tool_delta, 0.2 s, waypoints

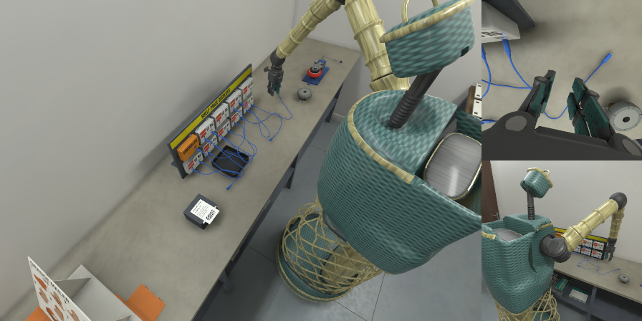R 172 987 1274, -3 100 5, 83 0 56, 34. Base. Camera 1912, -3 81 59, 100 4 0

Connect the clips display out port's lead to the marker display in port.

R529544522498500525500 B500500500
